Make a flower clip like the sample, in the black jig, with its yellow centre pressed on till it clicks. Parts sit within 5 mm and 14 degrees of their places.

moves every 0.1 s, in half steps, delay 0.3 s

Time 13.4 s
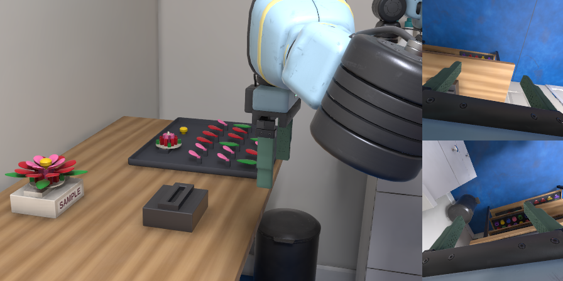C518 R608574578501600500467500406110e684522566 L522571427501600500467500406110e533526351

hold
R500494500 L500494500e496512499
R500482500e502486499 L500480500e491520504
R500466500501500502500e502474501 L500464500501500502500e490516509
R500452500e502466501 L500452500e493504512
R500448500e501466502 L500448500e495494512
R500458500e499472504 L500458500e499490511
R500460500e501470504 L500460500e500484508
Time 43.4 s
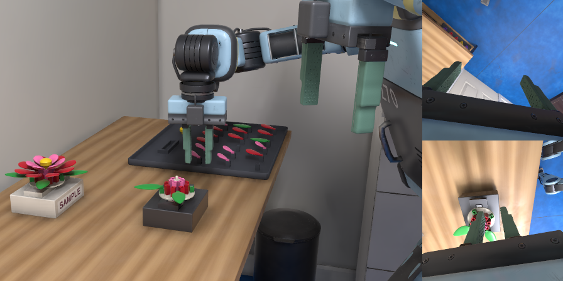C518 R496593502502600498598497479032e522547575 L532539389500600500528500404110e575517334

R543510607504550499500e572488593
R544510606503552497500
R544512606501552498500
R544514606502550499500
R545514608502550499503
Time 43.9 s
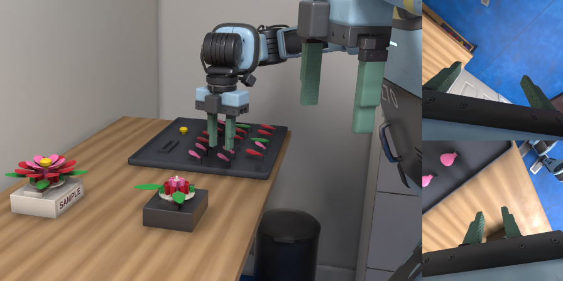C518 R508595532502600500576498435032e541546601 L532539389500600500528500404110e575517334

R543514607501550498500
R543516607501550498500
R544518604501550498500
R544518606501552498500
R544518606501552498500
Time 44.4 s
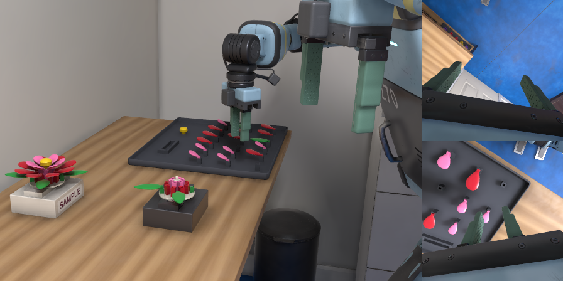C518 R520599561502600500537499407035e570538619 L532539389500600500528500404110e575517334

R542518603501550498500
R538520591501544498500
R532518576502538499500e551470499
R523514556500528500500
R514510536500518500500
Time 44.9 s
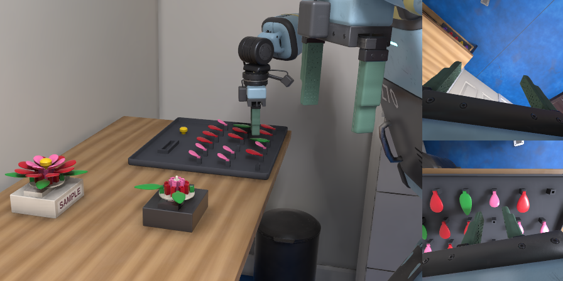C518 R531604587504600499494500400035e591525624 L532539389500600500528500404110e575517334

R507506519
hold
hold
R499500498500500500500
R499504498
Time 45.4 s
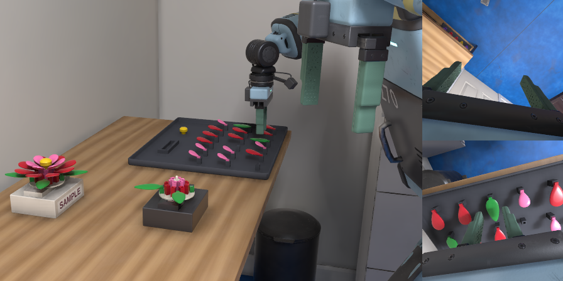C518 R536607598504600499475500403035e600520623 L532539389500600500528500404110e575517334

R500520500
R500534500
R499532498
R500522500500500500482
R500512500
hold
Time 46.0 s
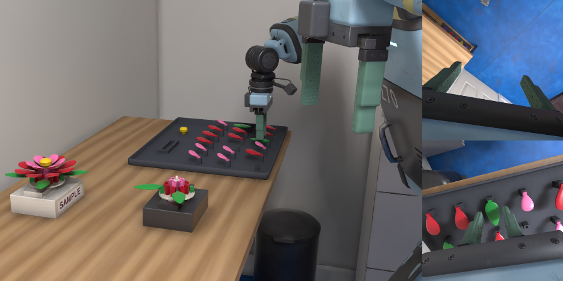C518 R536612598504600499475500403035e598521624 L532539389500600500528500404110e575517334

hold
R500498500
R500492500
R500484500
R500472500500500500497
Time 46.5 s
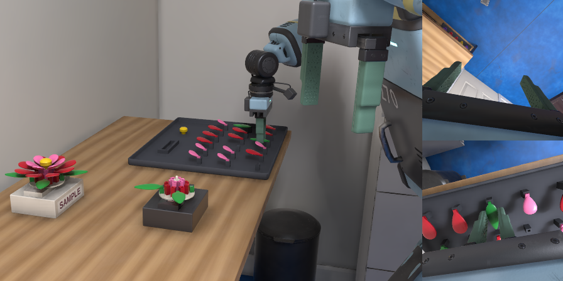C518 R536614598504600499475500403020e597522624 L532539389500600500528500404110e575517334

R497464497500496500500
R490462478500484500500
R483468453500468500497
R475472430500448500500
R467474416500428500500
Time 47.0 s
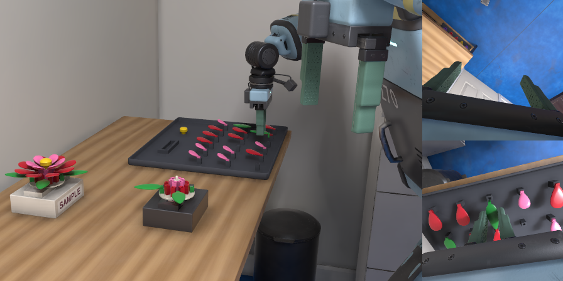C518 R535606596504600499481500402020e598520623 L532539389500600500528500404110e575517334

R462476404501412502500
R461478401501404502500
R463480398501402502500
R462482396499400502500e399548469
R460484397498400501500e394540460
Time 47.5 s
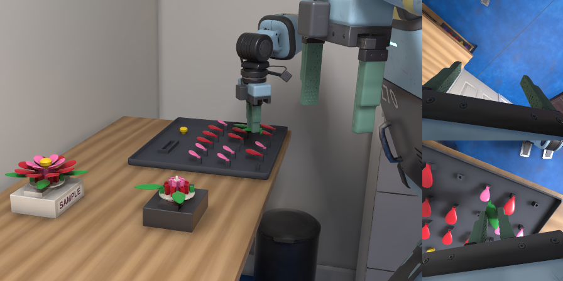C518 R527600575503600501541500409020e586528623 L532539389500600500528500404110e575517334

R460484397498400501500e394538449
R462488394498402501500e397534440
R462490396498402501500e402526433
R462488396498400501500
R462490394498398501500
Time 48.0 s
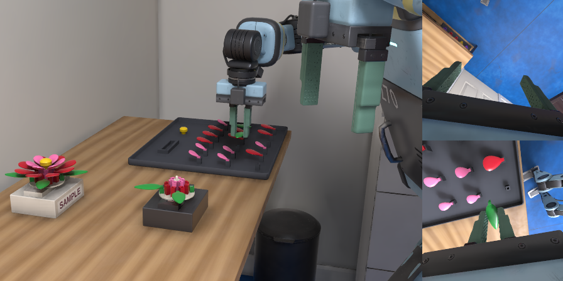C518 R517595547501600502598500481020e558541614 L532539389500600500528500404110e575517334

R462492394498400501500
R462494396498402499500
R462496396498402499500
R463498398498402501500e442490406
R467502407498410501500e454488413
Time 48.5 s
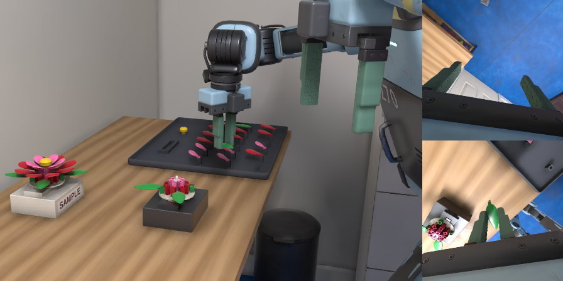C518 R505592515501600500565499576020e529547587 L532539389500600500528500404110e575517334

R471506421500422500500e466492424
R479508445500444500500e479496445
R486508464498464501500
R493504483498482501500
hold
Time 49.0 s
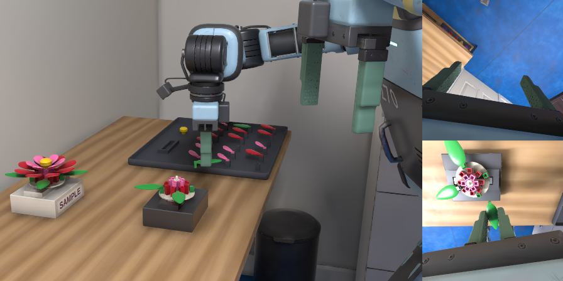C518 R496593492502600501494499600020e517545565 L532539389500600500528500404110e575517334

hold
R500514500501500498500
R502528499503500497500
R502528499
R500522500
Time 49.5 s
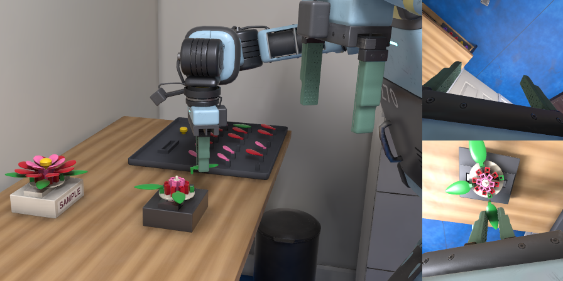C518 R496594490502600501486500599020e517545563 L532539389500600500528500404110e575517334

R500518500
R499516498
R499514498
R500512500
hold
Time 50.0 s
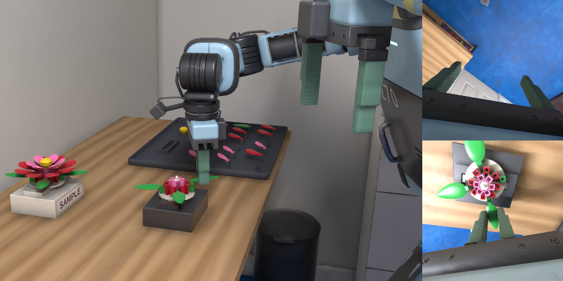C518 R496601489503600502486498599020e517548562 L532539389500600500528500404110e575517334

R501502502
hold
hold
R500500500500500500509
hold
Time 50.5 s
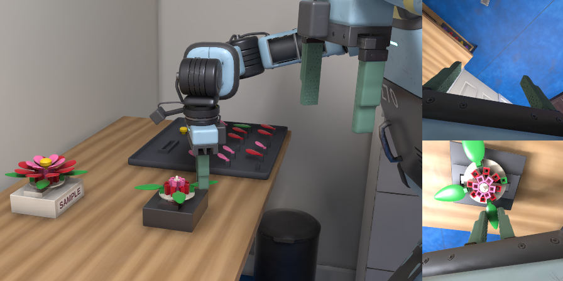C518 R496603490503600502486498599020e518549562 L532539389500600500528500404110e575517334

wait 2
R500498500
R500492500
R500482500
R500468500
R501460504500502500500
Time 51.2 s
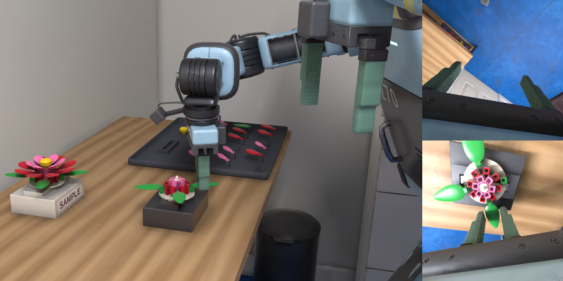C518 R496603490503600502486498599029e518549562 L532539389500600500528500404110e575517334

R505466528500514500500
R510478555500526500500
R517486580500544500500
R521494596500560500503e541496593
R522498606500572500500e551496600
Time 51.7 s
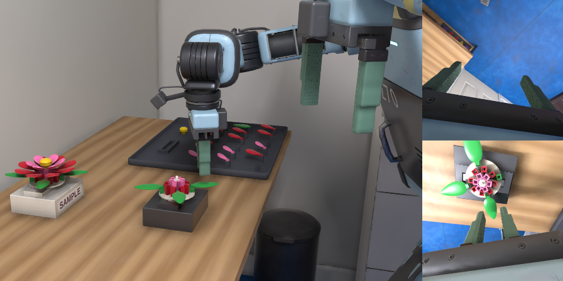C518 R497594494503600502493498600029e519546568 L532539389500600500528500404110e575517334

R521502612500578500500e563498599
R522506614501582502500e573496597
R522504614502582501500
R524508614502582499500
R523508612502582501500
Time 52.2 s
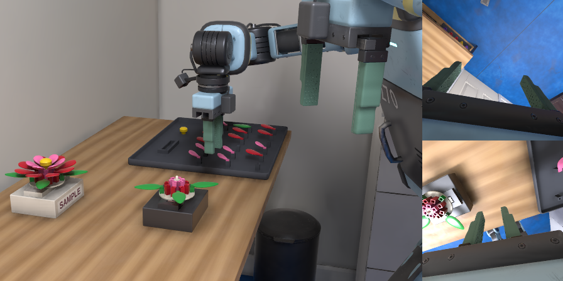C518 R502593518503600500547499588032e530545589 L532539389500600500528500404110e575517334

R524510614502582499500
R523510612502582499503
R522512614502582499500
R522512614502580499500
R523512612502580499500
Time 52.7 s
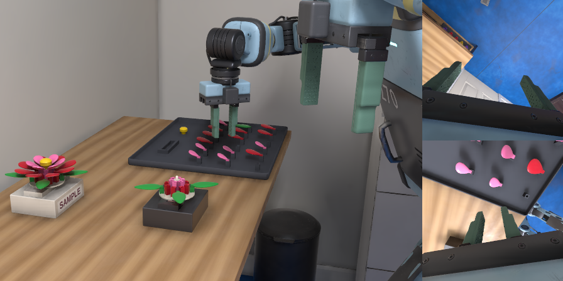C518 R508595550501600500596499529032e554542612 L532539389500600500528500404110e575517334

R523512612502582499500
R524514614502582499500
R524516614502582499500
R523516612501580498500
R521516612501582498500
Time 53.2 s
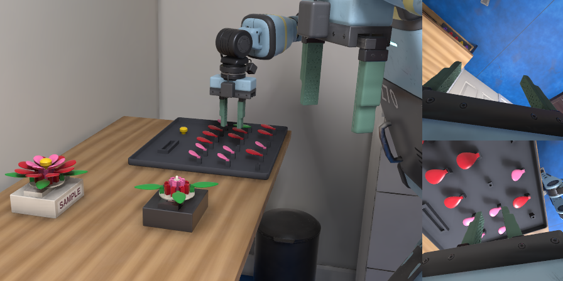C518 R515598581501600501588499453035e578532622 L532539389500600500528500404110e575517334

R523518612501582498500
R522518608501580498500
R519518596500572500500
R517518582500562500500e511500501
R514514560501544498500e506506500
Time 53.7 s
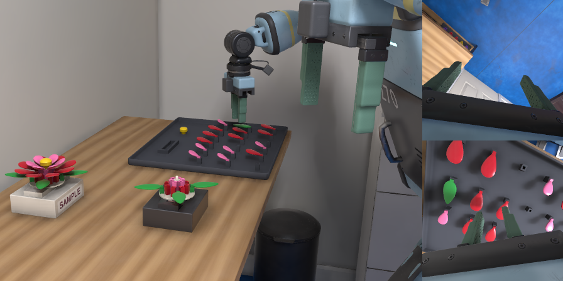C518 R521603613504600501528499404035e592524624 L532539389500600500528500404110e575517334

R508510537502528499500
R503506518500514500500
hold
hold
hold
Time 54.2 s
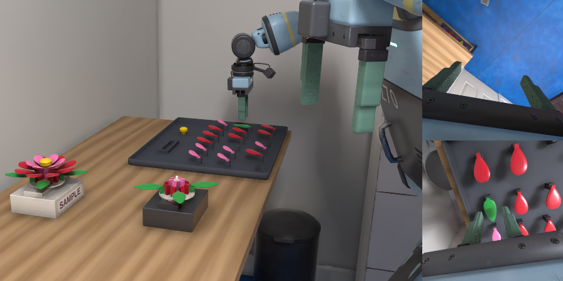C518 R526607632504600499477500403035e595524624 L532539389500600500528500404110e575517334

R499518498
R501536498
R502534499
R501522502500498500483
R500512500
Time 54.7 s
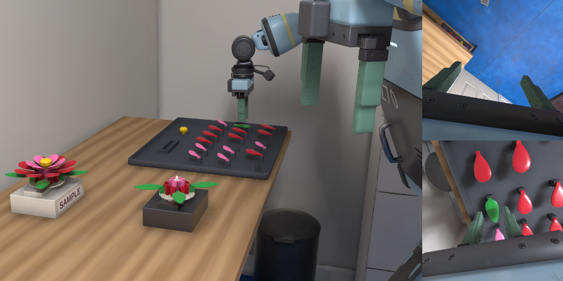C518 R526610633504600499475500403035e594524624 L532539389500600500528500404110e575517334

hold
hold
R500498500
R500492500
R500482500500500500496
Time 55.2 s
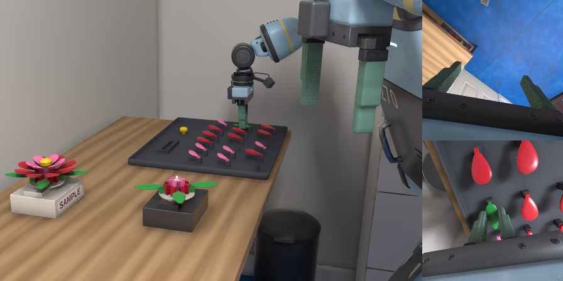C518 R526614633505600499476500403020e592526624 L532539389500600500528500404110e575517334

R500472500
R499464496500502500500
R491464473500506500500
R482468447500510500500
R473472422500516500500
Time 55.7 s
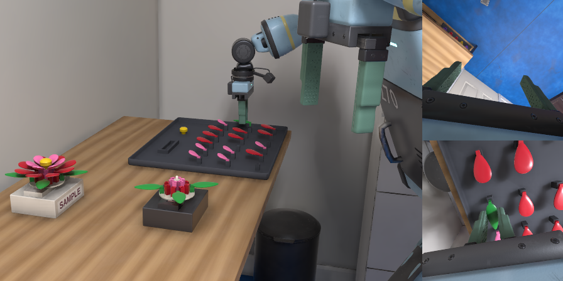C518 R526609633504600499476500403019e593524624 L532539389500600500528500404110e575517334

R467474405500522500500
R466478393500526500500
R464480387501528502500
R462482386501530502500
R462484386500532500500
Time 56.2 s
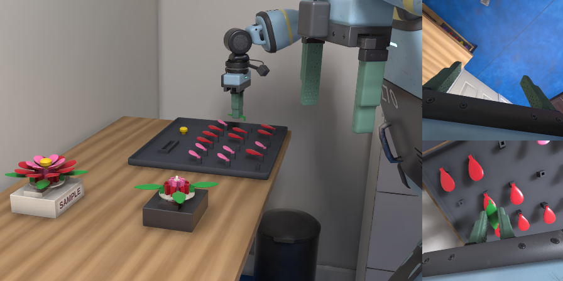C518 R519601614504600499462500408019e592525624 L532539389500600500528500404110e575517334

R462484386500532500500e428530486
R462486386501530502500e422528479
R462486386501530502500
R464490385500532500500
R462490386500532500500
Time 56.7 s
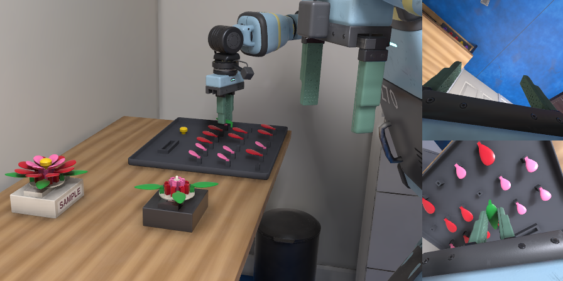C518 R509596582502600499437501422019e576533621 L532539389500600500528500404110e575517334

R459490385501530502500
R460490386501530502500
R462492386501530502500e411520428
R462494386501530502500e415514421
R464496385500532500500e421514411
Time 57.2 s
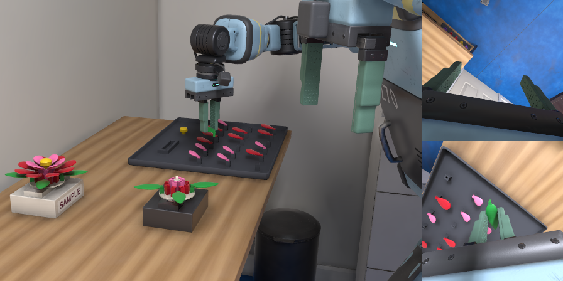C518 R498593550501600500418500443019e551542610 L532539389500600500528500404110e575517334

R464498385500532500500e428512405
R462500388501530502500
R467502399501526502500
R471506414501522502500
R480508439500518500500
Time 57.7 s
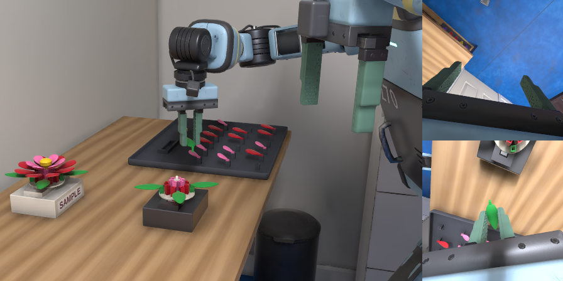C518 R486592516500600501404500473019e525547581 L532539389500600500528500404110e575517334

R488508462500512500500
R493504481
hold
hold
hold
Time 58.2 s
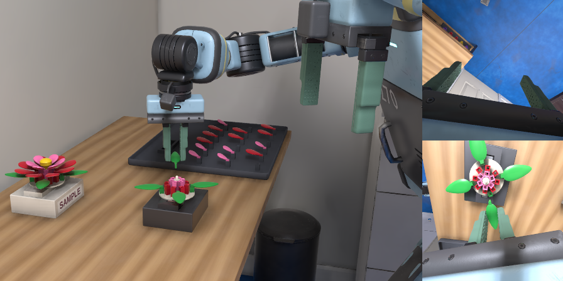C518 R481594501500600502401500486019e519549567 L532539389500600500528500404110e575517334

R501514502502496501500
R501528502505492503500
R500530500
R500524500502498501500
R500518500
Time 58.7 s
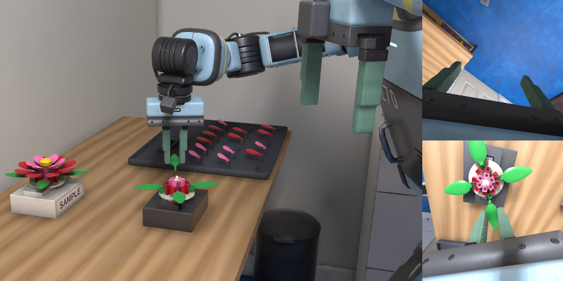C518 R481597501499600503401499483019e519550566 L532539389500600500528500404110e575517334

R500514500
R500512500
R500512500
R500508500
hold
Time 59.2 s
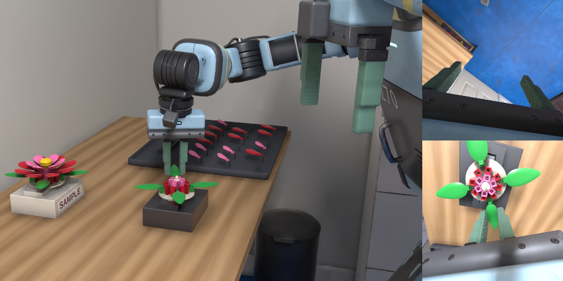C518 R481602501498600504402499483019e520552566 L532539389500600500528500404110e575517334

hold
R500500500500500500510
hold
hold
hold
hold
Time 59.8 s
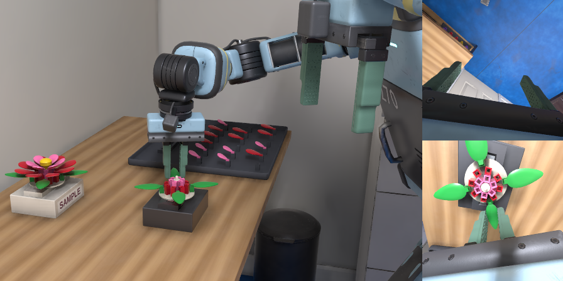C518 R481603501498600504402499483022e520553565 L532539389500600500528500404110e575517334

R500492500e499488502
R500480500
R500468500
R503462503500498500500
R514464523498492501500
R529474546498486499503
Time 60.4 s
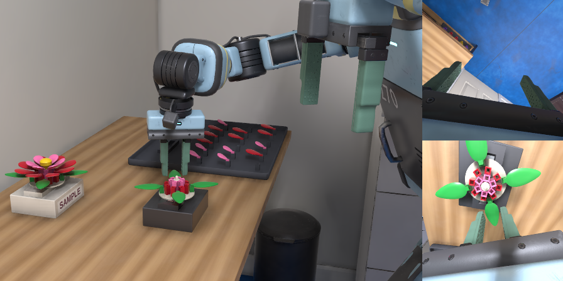C518 R481600501498600504402499483029e519551566 L532539389500600500528500404110e575517334

R543488567498474499500
R552498581498464499500
R557506592498458499500e556492597
R560512596498456499500e567488598
R562516595499454496500e576488592
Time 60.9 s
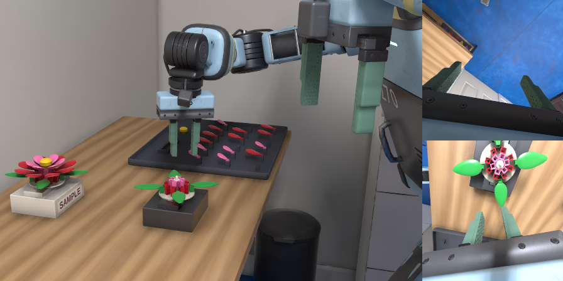C518 R489593512498600502405499467032e526548582 L532539389500600500528500404110e575517334

R561518598499452496503
R560522596499452496500
R562524595499452496500
R560526596499452496500
R557528592499452496500
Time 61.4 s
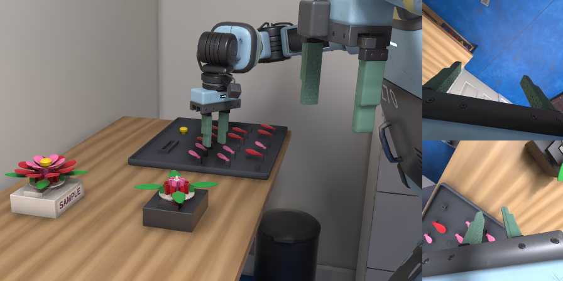C518 R505597539499600500428499430035e548545607 L532539389500600500528500404110e575517334

R553528583499458496500
R545524569499464496500
R532520550499472498500
R519516532501482498500
R508510516502492499500
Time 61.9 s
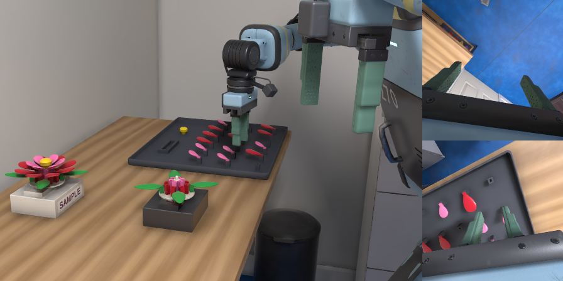C518 R520603561503600498461500408035e570538619 L532539389500600500528500404110e575517334

R502504506500498500500
hold
hold
R499514498
R499528496500498500500
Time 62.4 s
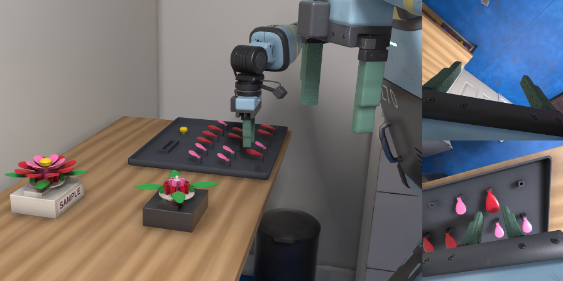C518 R525607569504600499475500403035e578535622 L532539389500600500528500404110e575517334

R499528498
R500518500500500500483
R500508500
hold
hold
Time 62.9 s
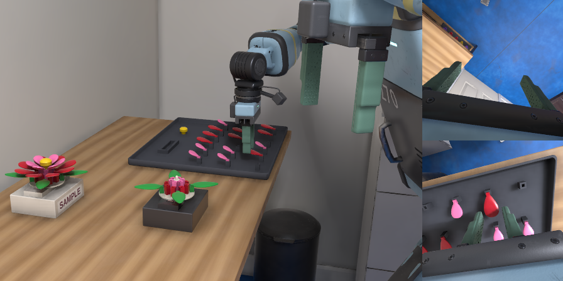C518 R525612569505600499476500403035e576536621 L532539389500600500528500404110e575517334

hold
R500492500
R500484500500500500496
R500472500
R497462497
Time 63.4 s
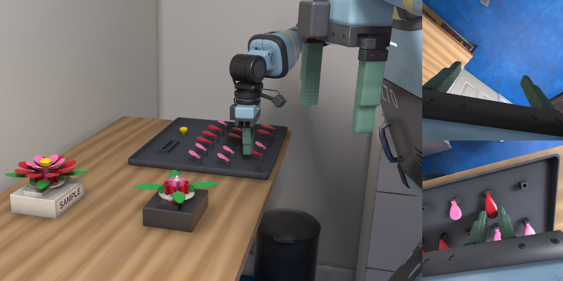C518 R525612569505600499476500403021e576536621 L532539389500600500528500404110e575517334

R484460479
R470464458
R455468437e425518474
R445470424501500502500e407522460
R436470413
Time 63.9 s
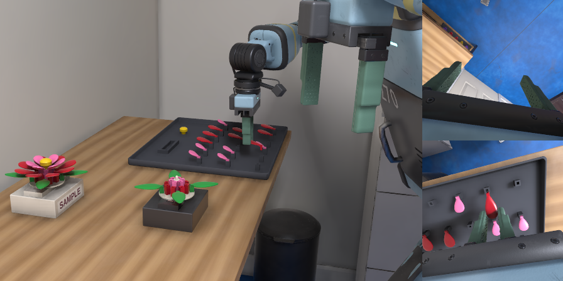C518 R524604567504600499475500403020e575535621 L532539389500600500528500404110e575517334

R434474408501500502500
R432478406501500504500
R431480404
R431482404
R431484404499500504500
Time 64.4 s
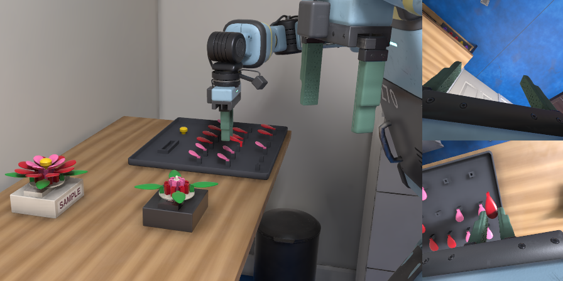C518 R506596543503600499476500403020e545544605 L532539389500600500528500404110e575517334

R431486404e429496409
R431488404501500504500
R431492404
R432496406
R439500417499500504500
